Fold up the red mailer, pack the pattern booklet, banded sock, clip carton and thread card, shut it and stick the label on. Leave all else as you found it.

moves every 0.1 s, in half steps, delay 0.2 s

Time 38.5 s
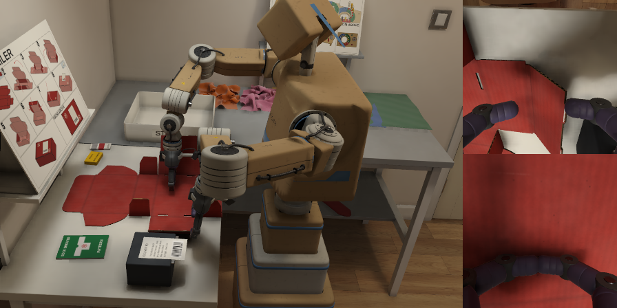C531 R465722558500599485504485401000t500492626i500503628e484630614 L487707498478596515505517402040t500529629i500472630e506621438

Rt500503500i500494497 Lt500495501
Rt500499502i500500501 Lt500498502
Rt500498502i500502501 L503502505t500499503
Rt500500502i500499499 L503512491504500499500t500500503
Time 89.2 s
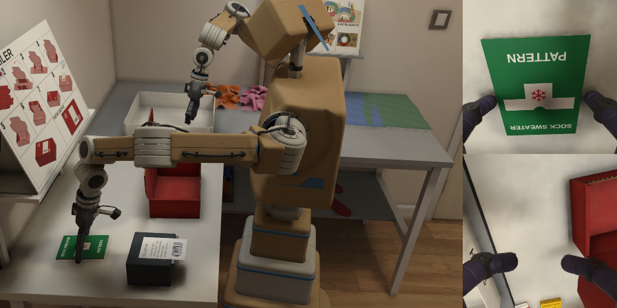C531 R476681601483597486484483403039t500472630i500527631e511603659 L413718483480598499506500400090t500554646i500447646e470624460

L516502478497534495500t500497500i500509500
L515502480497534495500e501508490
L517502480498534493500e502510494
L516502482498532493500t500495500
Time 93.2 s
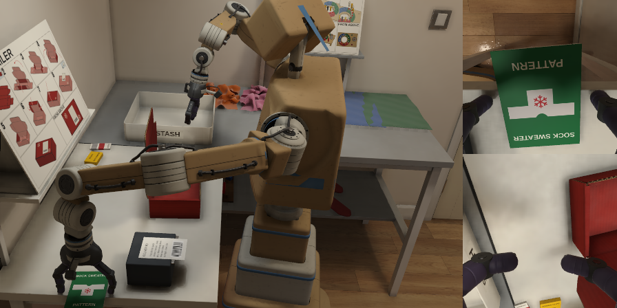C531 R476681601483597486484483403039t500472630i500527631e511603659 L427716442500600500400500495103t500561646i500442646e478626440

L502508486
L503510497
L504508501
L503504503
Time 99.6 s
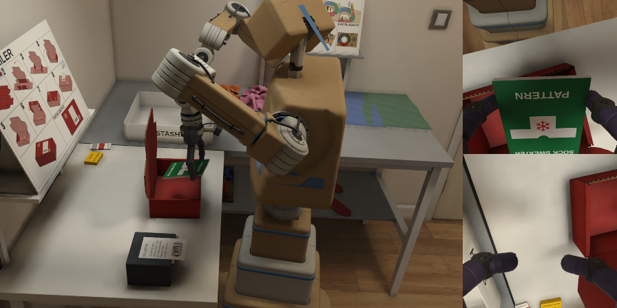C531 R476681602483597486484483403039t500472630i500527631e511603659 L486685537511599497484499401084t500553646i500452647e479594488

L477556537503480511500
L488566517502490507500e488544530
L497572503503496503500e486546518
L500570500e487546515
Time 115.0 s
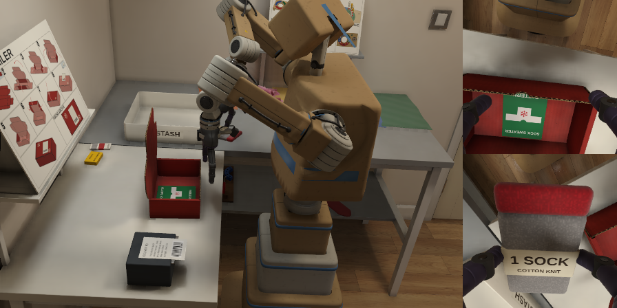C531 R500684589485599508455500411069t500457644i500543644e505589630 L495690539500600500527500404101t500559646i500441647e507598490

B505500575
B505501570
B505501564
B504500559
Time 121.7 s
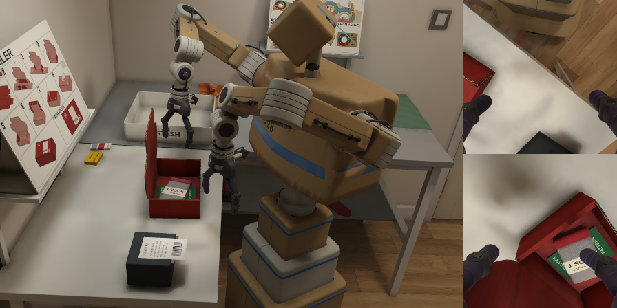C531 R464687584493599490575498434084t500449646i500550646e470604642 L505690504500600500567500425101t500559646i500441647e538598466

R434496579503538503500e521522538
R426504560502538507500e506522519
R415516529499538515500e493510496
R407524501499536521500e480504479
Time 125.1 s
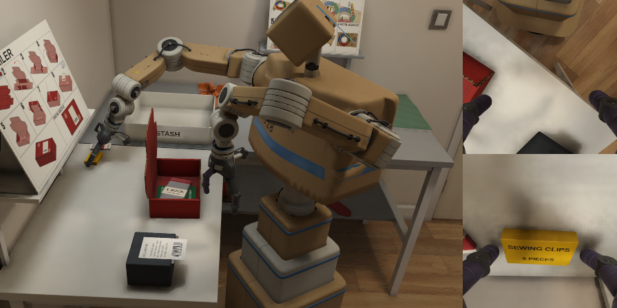C531 R390718595451587503494500400084t500449646i500550646e459630628 L505690504500600500567500425101t500559646i500441647e538597466

hold
Rt500510495i500488491
Rt500513491
Rt500511494i500491496
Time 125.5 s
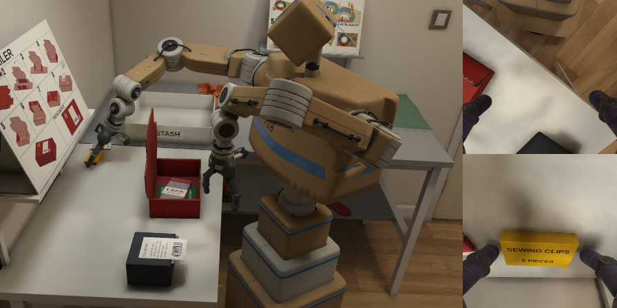C531 R390718595450587502494499400084t500449646i500550646e459630628 L505690504500600500567500425101t500559646i500441647e538597466

R504494499t500507500i500491499
Rt500509502i500483499
Rt500512501i500478496
Rt500514499i500480496
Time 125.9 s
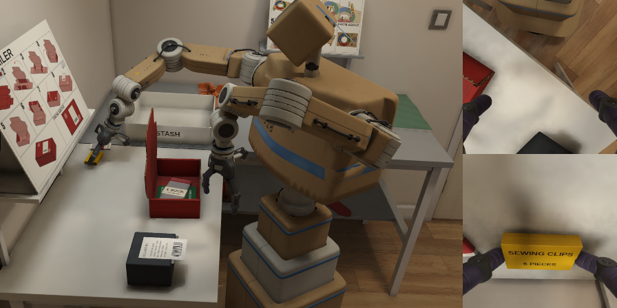C531 R390718596451587503494500400066t500459641i500541640e459630628 L505690504500600500567500425101t500559646i500441647e538597466

Rt500515497
R503494499
R503488499
R503478499
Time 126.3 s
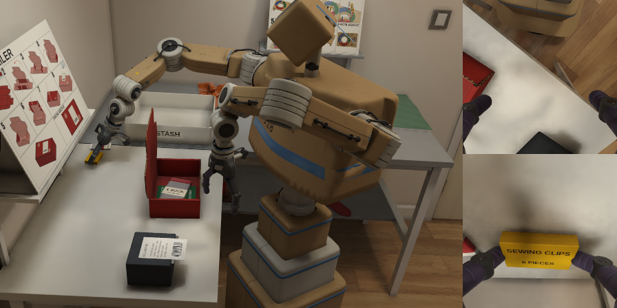C531 R390718596451587503494500400063t500458643i500539640e459630628 L505690504500600500567500425101t500559646i500441647e538597466

R504466499
R513452500
R528438499
R530446499
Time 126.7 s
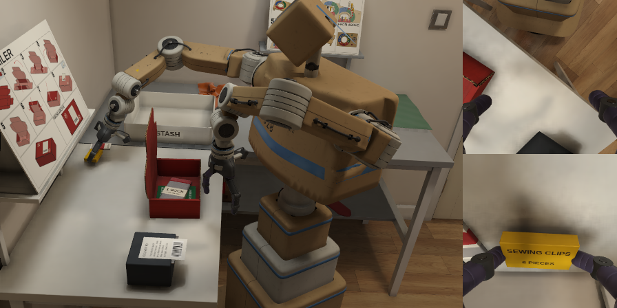C531 R390714595450587503494500400063t500459642i500539640e459628629 L505690504500600500567500425101t500559646i500441647e538597466

R519472500
hold
R503496499
hold
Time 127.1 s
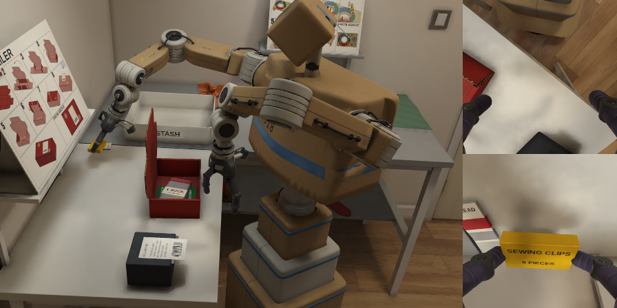C531 R394705595450587503494500400063t500459642i500539640e460623633 L505690504500600500567500425101t500559646i500441647e538597466

R524490510501498496500
R561480533499494489500
R589472550499492483500e532482569
R598468555501490479500
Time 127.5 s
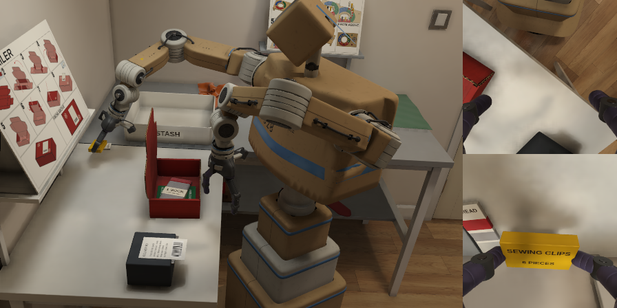C531 R397704597452588503496500400063t500459642i500539640e463623638 L505690504500600500567500425101t500559646i500441647e538597466

R602470555501488477500
R601470552501488477500
R602470542501490477500
R607468520501490477500e529492533
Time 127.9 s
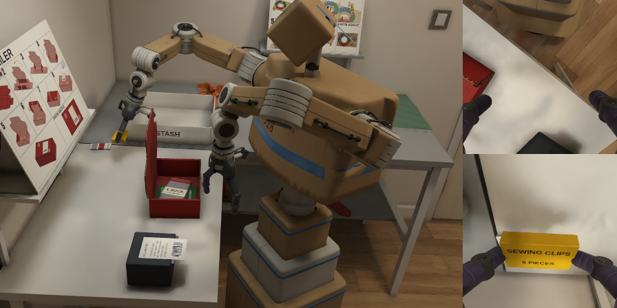C531 R418699608464593499503500400063t500459642i500539640e472621654 L505690504500600500567500425101t500559646i500441647e538598466

R609470496503490478500e517470512
R607470474503492478500e506454494
R605470461503492478500e496452480
R604472452502490480500e490454472
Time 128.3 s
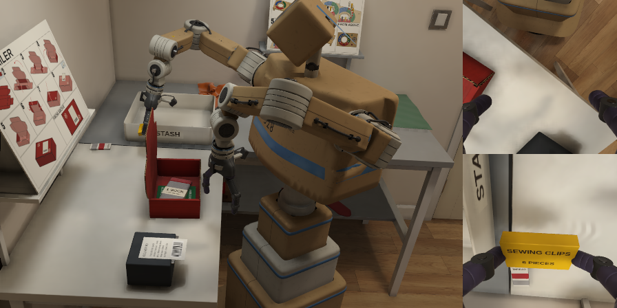C531 R437694611476597497510500401063t500459642i500539640e477619659 L505690504500600500567500425101t500559646i500441647e538598466

R591480440502486488500
R573492419499482496500
R551504401497480503500
R535512394494478511500
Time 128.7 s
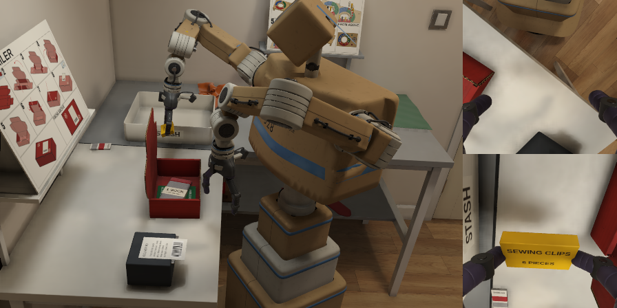C531 R459689600487599498519500402063t500459642i500539640e473607649 L505690504500600500567500425101t500559646i500441647e538598466

R527516387491474514500e466468386
R524518388491474514500e472480381
R522518387491474516500e478494375
R522518387491474516500e486504375
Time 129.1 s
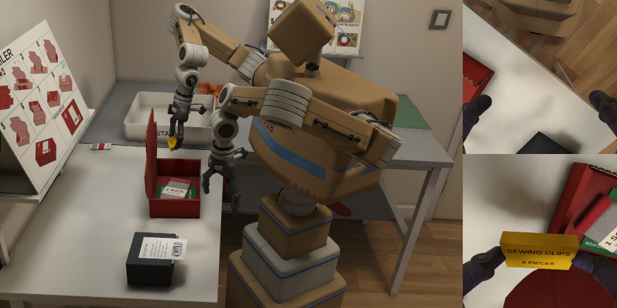C531 R465692577480598492535500406063t500459642i500539640e466600625 L505690504500600500567500425101t500559646i500441647e538598466

R522528389491476516500
R519546405491480514500
R517558430492484510500
R511558468496492505500
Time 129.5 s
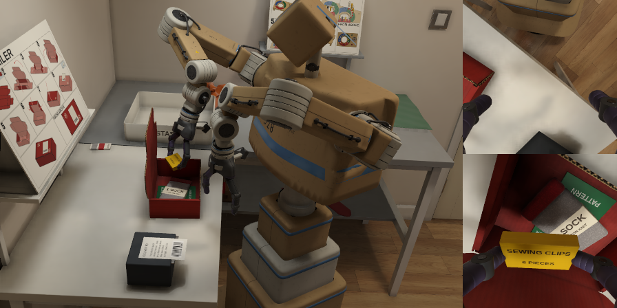C531 R468696557472595484549500413063t500459642i500539640e464600605 L505690504500600500567500425101t500559646i500441647e538598466

R505548491
R504534499
R504520499
R503510499
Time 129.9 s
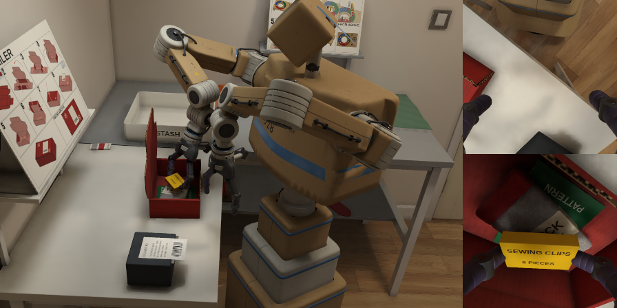C531 R469708548469593480555501416063t500459642i500539640e462611592 L505690504500600500567500425101t500559646i500441647e538598466

R502506501t500507499i500491498
Rt500500501i500499500
Rt500498503i500502503
Rt500496503i500504506
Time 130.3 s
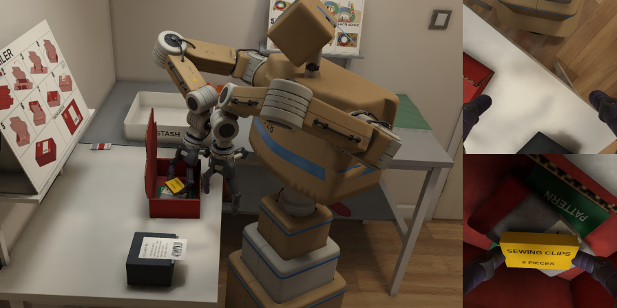C531 R469712548469593480555500416064t500458642i500539640e461614591 L505690504500600500567500425101t500559646i500441647e538598466

R503496499t500491503i500510506
Ri500509504
Rt500496500i500506501
hold
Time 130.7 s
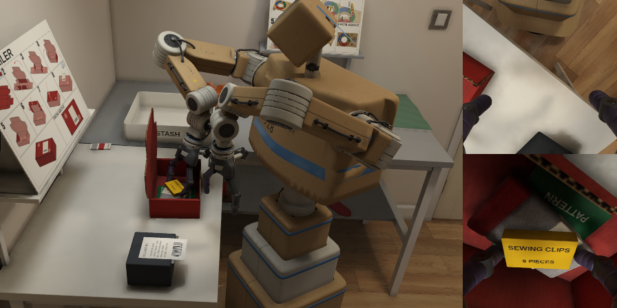C531 R469712548469593480555500416079t500451646i500547646e461614591 L505690504500600500567500425101t500559646i500441647e538598466

hold
hold
R503450503e510456514
R501410511t500508499i500494500
R496410543503502497500t500513492i500488493
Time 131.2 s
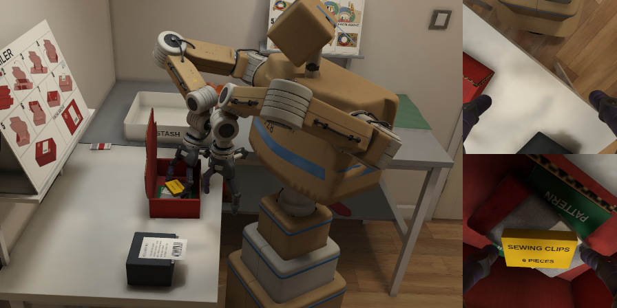C531 R469712548469593480555500416085t500449646i500551647e461614591 L505690504500600500567500425101t500559646i500441647e538598466

R490438577505504491500t500513490i500488492
R482466599506506489500t500506493i500491491
R480486605508506490500t500503494i500496493e504506630
R484496594508506490500t500502497i500496494e520490606
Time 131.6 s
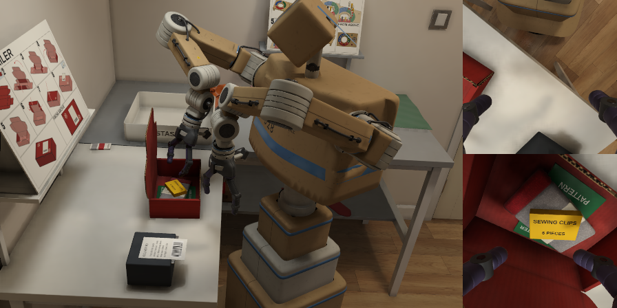C531 R468696556471594481554500416062t500461639i500540642e463601606 L505690504500600500567500425101t500559646i500441647e538598466

R489498578507504492500e543448569
R490496568506504494500e550436548
R477490577506506494500t500501501i500499500e539486580
R464490591504508493500t500503503i500493498e527550623
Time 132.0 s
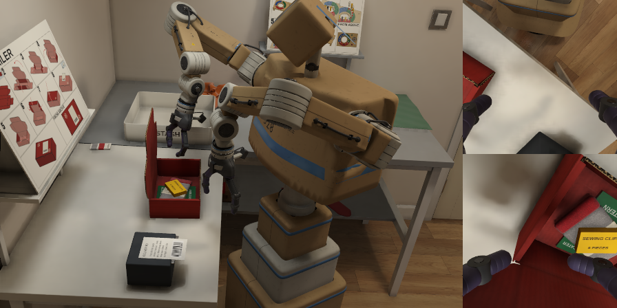C531 R464695576477596486551499414052t500465634i500534634e468597628 L505690505500600500567500425101t500559646i500441647e538598466

R449488597504510495500t500500499i500500499e524586626
R435484588503514499500t500500497e524588599
R424480583501516503500i500504501e525580571
R422480576503516503500
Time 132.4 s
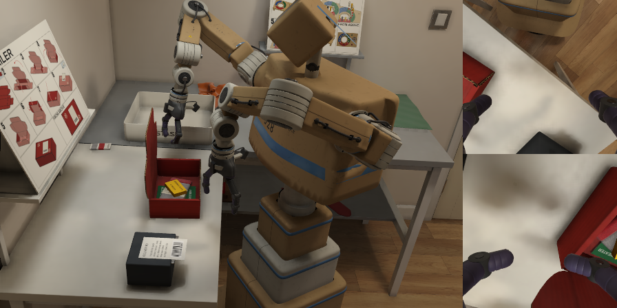C531 R455693596481598489545499411048t500466635i500531632e477608655 L505690505500600500567500425101t500559646i500441647e538598466

R417482572503516505500
R412488568503516505500
R407502552503518505500
R401518533502518507500e471500472
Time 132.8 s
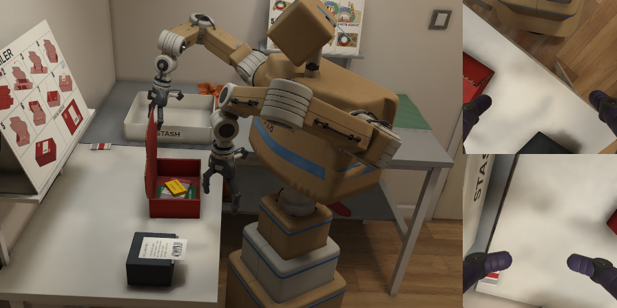C531 R438690612479597490536498407051t500466632i500534633e481617663 L505690504500600500567500425101t500559646i500441647e538598465

R398530515501518509500e459506457
R399538507501518509500e455516451
R399540500499516508500e450522441
R399542500499516508500e449526433
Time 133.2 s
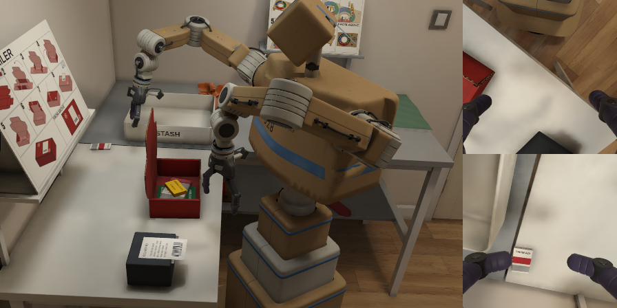C531 R417695618475597493524500403051t500466632i500534633e473618655 L505690504500600500567500425101t500559646i500441647e538598466

R408550497499514508500e452534429
R423556496500512506500
R451554496500508506500
R474546496
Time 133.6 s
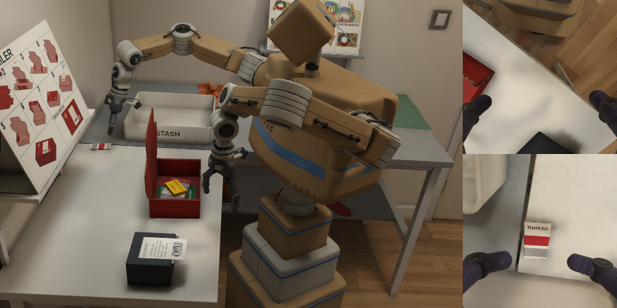C531 R398704619472596495515500401051t500466632i500534633e466622644 L505690504500600500567500425101t500559646i500441647e538598466

R492528497
hold
R503498497
hold
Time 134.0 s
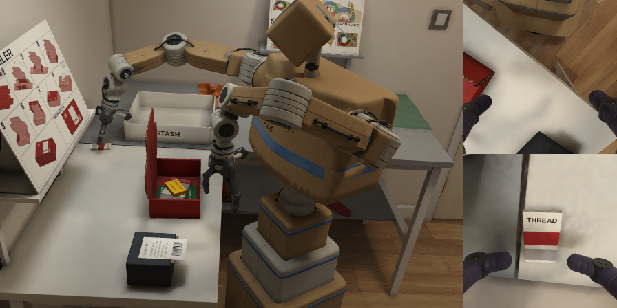C531 R390714618470595496512500401051t500466632i500534633e461628637 L505690504500600500567500425101t500559646i500441647e538597466

R503498497
R501508496
R499520496
R501524498
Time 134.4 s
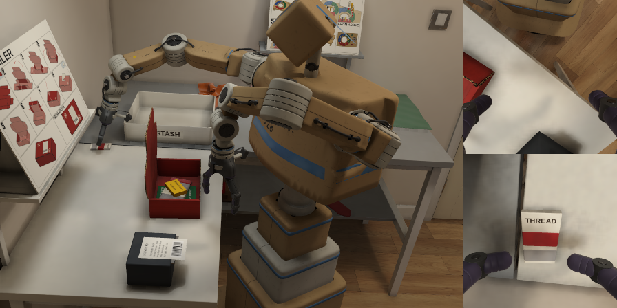C531 R390714618469595496512500401051t500466632i500534633e461628637 L505690504500600500567500425101t500559646i500441647e538597466

R501520498500500500500
R503514499
R504508499t500503498i500497497
R504504499t500505498i500495497
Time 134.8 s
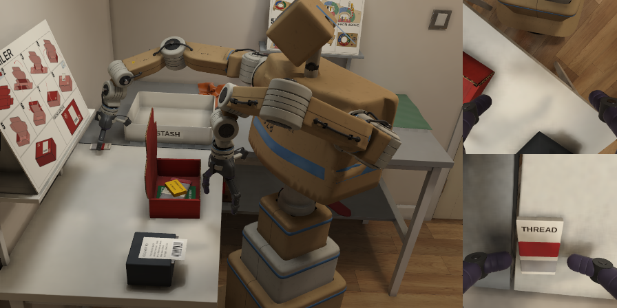C531 R389719618469595496511500401051t500466632i500534633e461631635 L505690504500600500567500425101t500559646i500441647e538598466

R503502499
R503500499i500497499
Rt500497502i500499500
Rt500499501i500497499
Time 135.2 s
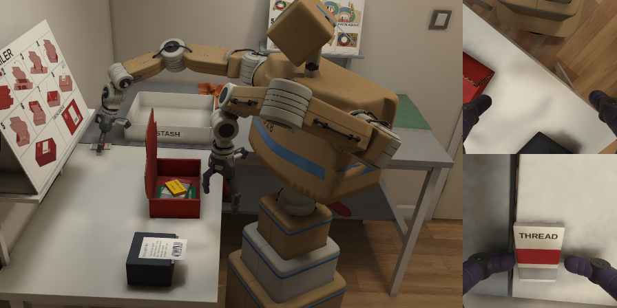C531 R389722618469595496511500401043t500470630i500529630e460632634 L505690504500600500567500425101t500559646i500441647e538597466

Rt500501501i500495499
Rt500502499i500495499
Rt500502498i500496499
Rt500505498i500495499
Rt500504499
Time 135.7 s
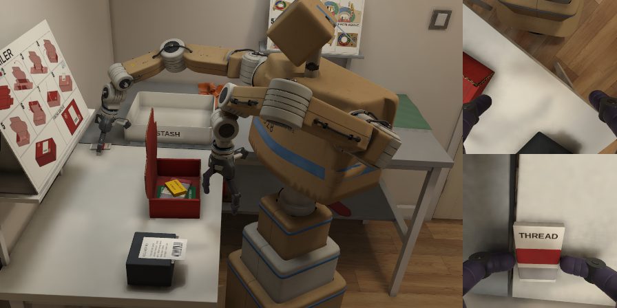C531 R389721618469595497511500401039t500469631i500525630e460632634 L505690504500600500567500425101t500559646i500441647e538598466

hold
Rt500505499i500497500
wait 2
Ri500497499
R505492497
R505486497
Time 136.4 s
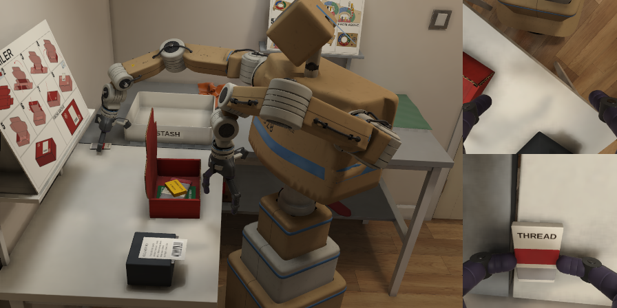C531 R389722618469595497512500401036t500470630i500523630e460632634 L505690504500600500567500425101t500559646i500441647e538598466

R503474499t500505499i500495499
R504462501
R510448501
R521438501
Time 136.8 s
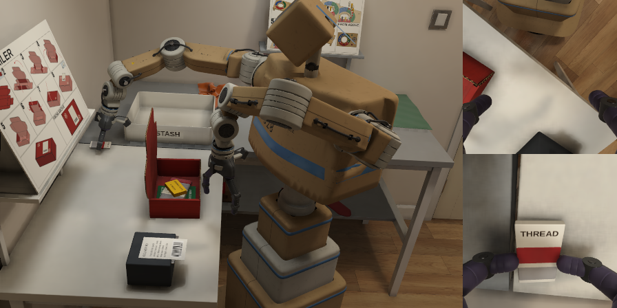C531 R389718618469595496512500401034t500473630i500523630e460631634 L505690504500600500567500426101t500559646i500441647e538598466

R518450502
Ri500493497
hold
hold
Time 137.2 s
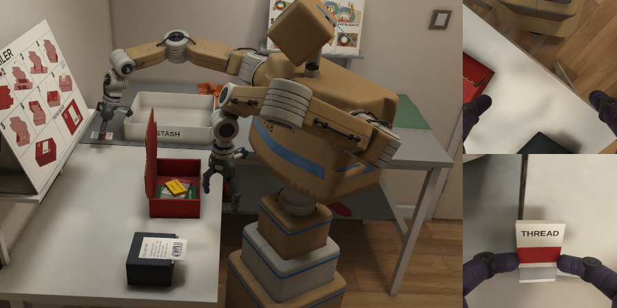C531 R392709618469595496512500401034t500473630i500523631e463626639 L505690504500600500567500425101t500559646i500441647e538598466

R549486487503492492500
R594478476505486485500e518476533
R614472472504482482500
R614474472504482480500
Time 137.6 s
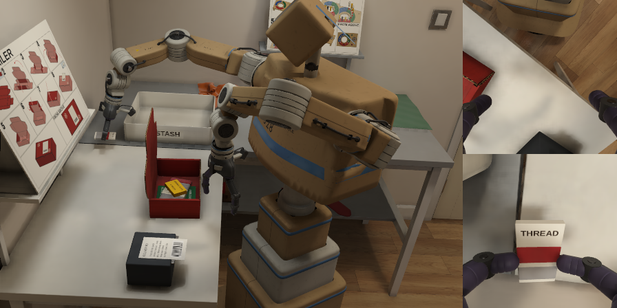C531 R401707616474596497517501401034t500473630i500523631e465623643 L505690504500600500567500425101t500559646i500441647e538598466

R613476470505480478500
R612478474505482478500
R614476479504486482500e515484520
R618476486502490486500e521480526
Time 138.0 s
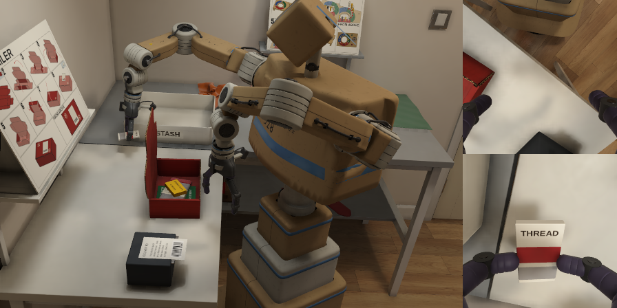C531 R424703610487599497530501405034t500473630i500523631e469621649 L505690504500600500567500425101t500559646i500441647e538598466

R623478498501494490500
R621482504501498492500
R618482493e520498523
R605484469499498497500e504482501
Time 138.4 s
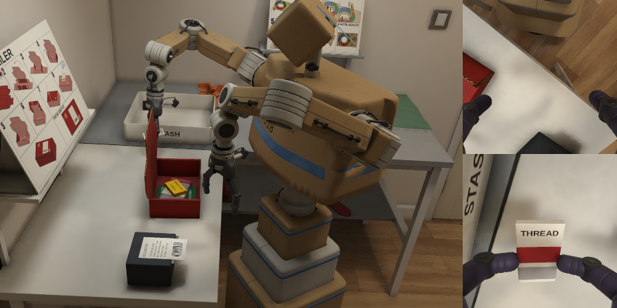C531 R445699609492600498534501406034t500473630i500523631e473619654 L505690504500600500567500425101t500559646i500441647e538598466

R576488435497494503500
R546494406496492505500
R526498389496490507500
R518498382496488507500
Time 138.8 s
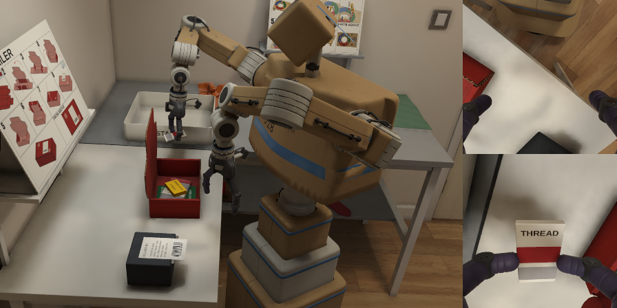C531 R463697597490599496537500407034t500473630i500523631e471613649 L505690504500600500567500426101t500559646i500441647e538598466

R515498383493488508500e464470379
R517498379493488508500e474474376
R519498380493488508500e484486377
R517502385492488510500e493496386
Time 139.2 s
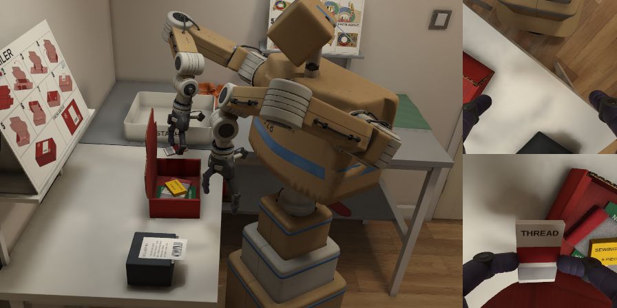C531 R466697572484598493545501411034t500473630i500523631e462606623 L505690504500600500567500425101t500559646i500441647e538598466

R514520393492488510500e498510392
R512536407493490508500
R508548444496494505500
R505552478
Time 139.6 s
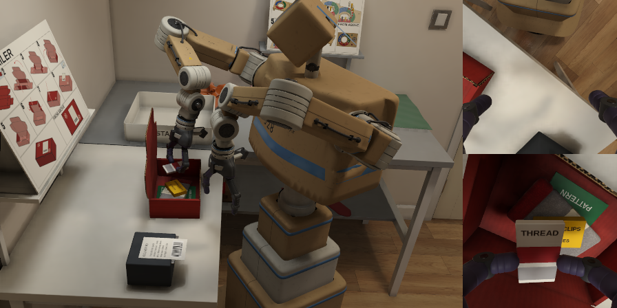C531 R468701550479597488552501415034t500473630i500523631e462607600 L505690504500600500567500425101t500559646i500441647e538598466

R503542499
R504526501
R503514499
R503508499t500502499i500495497
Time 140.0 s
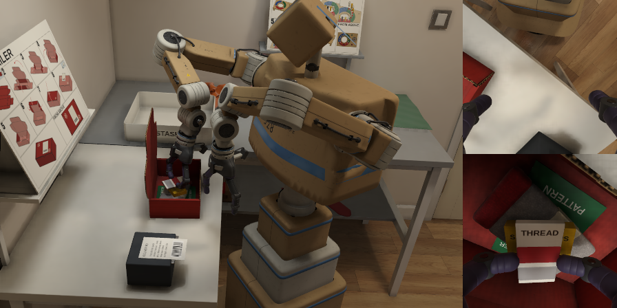C531 R468710548478597487553500415034t500473630i500523631e460613595 L505690504500600500567500425101t500559646i500441647e538598466

R504500501t500501500i500498499
R504494501t500499500i500501500
Rt500497500i500504500
Rt500495500i500506500
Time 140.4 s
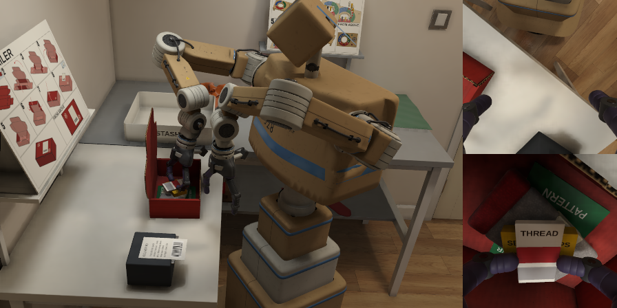C531 R468711548478597487553500415035t500472631i500523630e460615595 L505690504500600500567500425101t500559646i500441647e538598466

Rt500493503i500510503
Rt500496502
Ri500505502
R502490501
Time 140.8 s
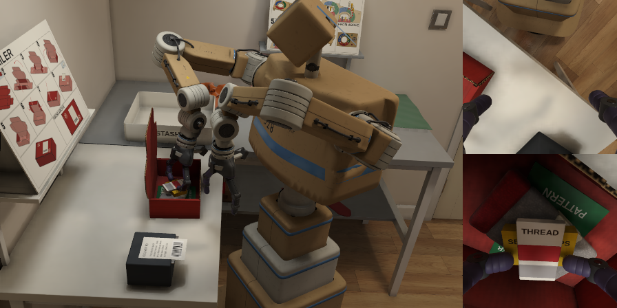C531 R468711547478597487553500415047t500466632i500530632e460615595 L505690504500600500567500425101t500559646i500441647e538598466

R502460501
R503426499
R504412499e515436524
R504418499e518440523
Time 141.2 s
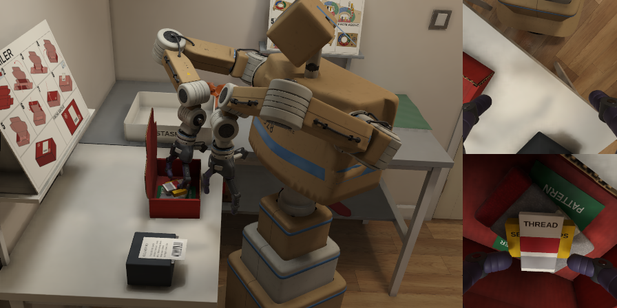C531 R468706547478597486553500415051t500466632i500534633e460613596 L505690504500600500567500425101t500559646i500441647e538598466

R504450501
R502480501
hold
hold
